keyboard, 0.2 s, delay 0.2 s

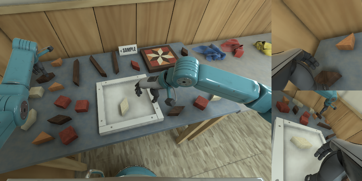R 47 430 291, -1 100 0, -84 -1 54, 56, tips 15 11 124, 21 82 125, 4 82 125. L -533 466 479, 0 100 0, 91 0 -41, 56, tips 15 -11 124, 21 -82 125, 4 -83 125. Base. Camera 519, 0 80 61, 100 0 0

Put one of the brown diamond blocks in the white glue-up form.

R> d46 w8 e1 x1
